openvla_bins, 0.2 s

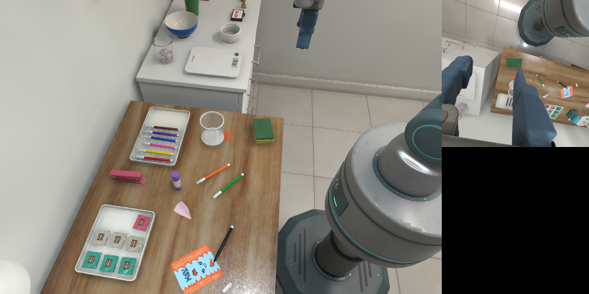R 221 -281 814, 0 62 79, -17 77 -61, 74. Camera 867, 0 -59 -81

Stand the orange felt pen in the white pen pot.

110 153 139 100 138 146 96
